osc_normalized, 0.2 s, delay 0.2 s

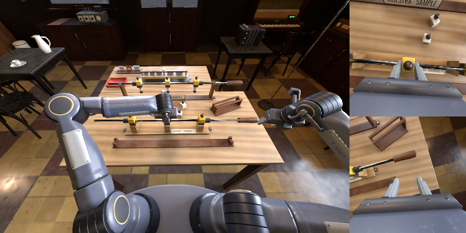R 394 -421 217, 42 -7 -91, -17 -99 0, 49. L 503 43 123, 43 1 -90, 1 -100 -1, 33. Base. Head 0 50. Camera 50 -1 675, 64 0 -77, 0 -100 0

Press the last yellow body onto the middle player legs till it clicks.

[0.000, 0.000, 0.000, 0.000, 0.000, 0.000, 0.11, -0.002, -0.001, -0.007, 0.006, 0.008, 0.000, 0.13, 0.000, 0.000, 0.000, 0.000, 0.000]
